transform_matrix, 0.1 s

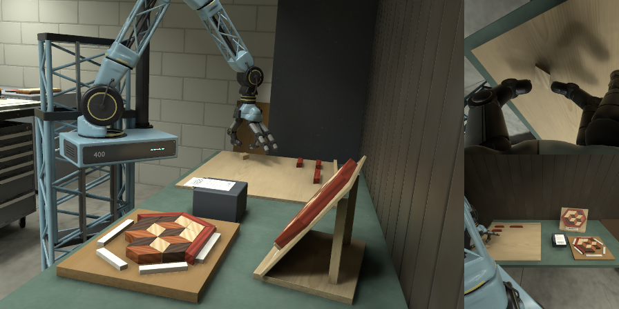R 212 517 55, 0 -1 -100, 98 22 0, 33, tips 0 -30 158, 30 125 157, 0 27 160, -30 124 157. Base. Camera 1388 -508 361, -76 62 -21, 62 78 6
matrix: -0.220 0.976 0.000 0.212 0.976 0.220 -0.007 0.517 -0.007 -0.001 -1.000 0.055; gripper: 0.033; thumb: 0.000 -0.030 0.158; index: 0.030 0.125 0.157; middle: 0.000 0.027 0.160; ring: -0.030 0.124 0.157
base: 0.000 0.000 0.000

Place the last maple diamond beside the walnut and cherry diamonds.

matrix: -0.211 0.977 0.002 0.213 0.977 0.211 0.002 0.516 0.001 0.003 -1.000 0.049; gripper: 0.034; index: 0.030 0.124 0.157; ring: -0.030 0.125 0.157
